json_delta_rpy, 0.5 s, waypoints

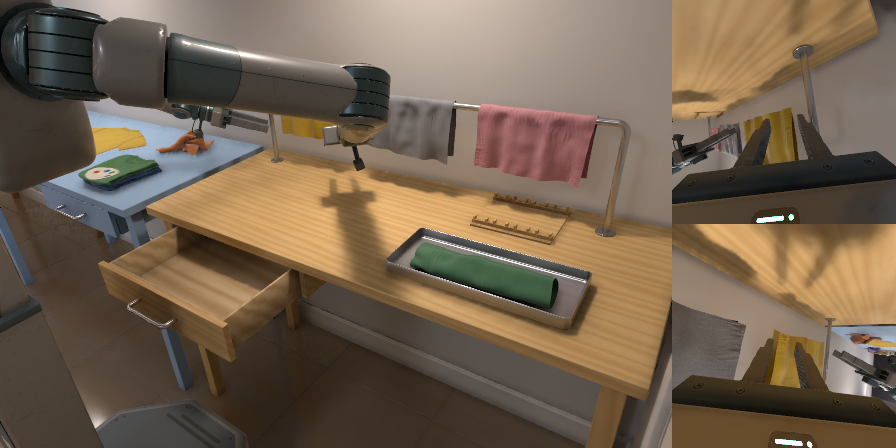R 819 -114 950, 66 66 -37, -71 71 0, 40. L 813 196 946, 67 -64 -37, 69 72 -1, 50. Base. Camera -269 -960 1419, 68 56 -48, 60 -80 -8

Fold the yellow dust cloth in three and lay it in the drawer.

{"right": {"position": {"x": 41.6, "y": 46.8, "z": -21.1}, "rotation": {"roll": -0.2, "pitch": 0.2, "yaw": 1.6}}, "left": {"position": {"x": 42.6, "y": -50.1, "z": -25.5}, "rotation": {"roll": 0.1, "pitch": -0.3, "yaw": -3.9}}, "base": {"forward": -0.1, "left": 0.1, "turn_left": 0.0}}
